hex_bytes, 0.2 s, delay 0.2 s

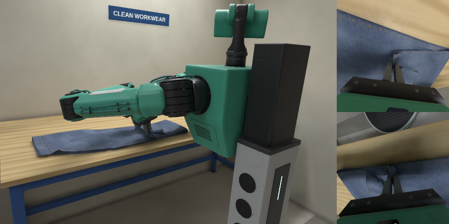R -82 412 1134, 19 95 24, -78 29 -55, 6. L -151 409 1234, 28 96 9, 78 -28 55, 8. Base. Camera 1248, 1 25 97, 100 -5 0

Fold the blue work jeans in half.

803803805800800800F0C8057FE804800800800F61800800800
